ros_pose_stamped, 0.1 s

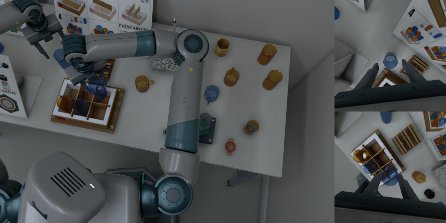R 486 19 169, 0 0 -100, 51 -86 0, 56. L 674 195 128, 0 0 -100, 51 -86 0, 82. Base. Camera 35 -215 1150, 32 -3 -95, -5 -100 1
right_pose: {position: {x: 0.4860, y: 0.0195, z: 0.1688}, orientation: {x: 0.965, y: 0.262, z: 0.001, w: 0.001}}
right_gripper: {position: 0.0563}
left_pose: {position: {x: 0.6737, y: 0.1953, z: 0.1283}, orientation: {x: 0.965, y: 0.262, z: -0.001, w: 0.002}}
left_gripper: {position: 0.0820}
base: {forward: 0.0000, left: 0.0000, turn_left: 0.000}

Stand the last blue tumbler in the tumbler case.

right_pose: {position: {x: 0.4839, y: 0.0193, z: 0.1480}, orientation: {x: 0.965, y: 0.262, z: 0.001, w: 0.000}}
right_gripper: {position: 0.0463}
left_pose: {position: {x: 0.6735, y: 0.1940, z: 0.1183}, orientation: {x: 0.965, y: 0.262, z: -0.001, w: 0.001}}
